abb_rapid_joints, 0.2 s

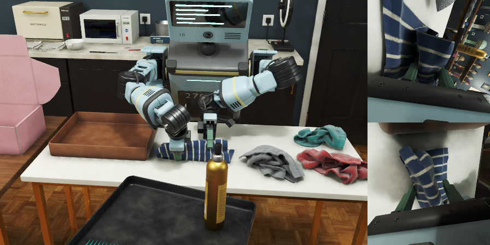R joints 131 9 -99 55 122 -110 -44, 544 -83 833, -55 -2 -84, -84 -4 55, 65. L joints 145 10 -118 122 38 -91 35, 541 28 839, 88 5 -48, 48 2 88, 41. Torso joints 260. Base. Camera 1674 38 1477, -90 -8 -43, -9 100 1
T_ROB_R: MoveAbsJ [131.1,9.2,-98.9,55.1,122.2,-110.2,-43.9], vmax, fine, tool0;
T_ROB_R: g_MoveTo 64.5;
T_ROB_L: MoveAbsJ [144.8,9.8,-117.8,122.4,38.3,-91.0,35.5], vmax, fine, tool0;
T_ROB_L: g_MoveTo 41.2;
Set_torso [260.4];
Set_base [0.0,0.0,0.0];

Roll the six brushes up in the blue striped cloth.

T_ROB_R: MoveAbsJ [130.8,9.1,-99.0,54.9,122.4,-110.3,-43.9], vmax, fine, tool0;
T_ROB_R: g_MoveTo 61.5;
T_ROB_L: g_MoveTo 39.5;
